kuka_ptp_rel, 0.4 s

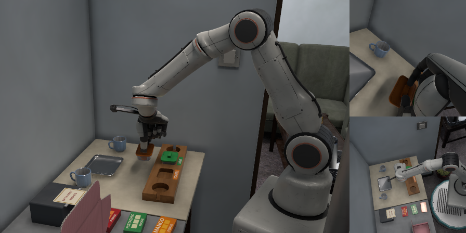R joints -7 27 105 -66 54 92, 660 -45 90, -1 0 -100, 45 -89 0, 15, tips 24 40 155, 25 89 157, 9 63 89, -14 60 80, -31 59 73. Torso joints 474. Base. Camera -96 914 708, 51 -78 -37, -83 -56 4

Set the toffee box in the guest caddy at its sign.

PTP_REL {A1 -3.72, A2 -9.71, A3 14.84, A4 -2.22, A5 -0.41, A6 8.18}
GRIP(0.1)
SET_ring({ring_x 0.1, ring_y 1.5, ring_z -0.7})
